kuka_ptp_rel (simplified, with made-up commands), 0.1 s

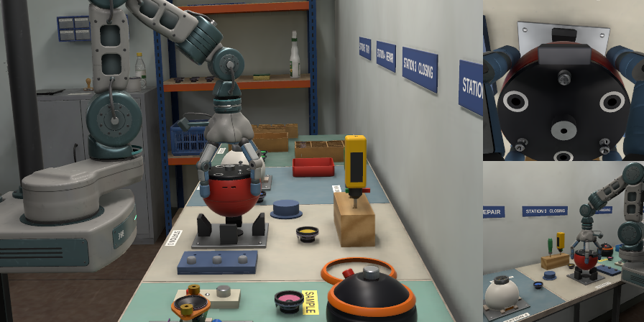R joints -64 47 -6 139 0 47 -31, 363 224 124, 0 1 -100, 66 75 0, 131, tips 0 -75 158, 75 0 158, 0 74 158, -74 0 158. Torso joints 577. Base. Camera 505 -1195 467, -8 98 -20, 100 7 -4

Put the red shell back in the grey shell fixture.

PTP_REL {A1 -2.04, A2 3.02, A3 1.64, A4 -0.13, A5 -0.05, A6 -1.78, A7 -0.73}
GRIP(116.0)
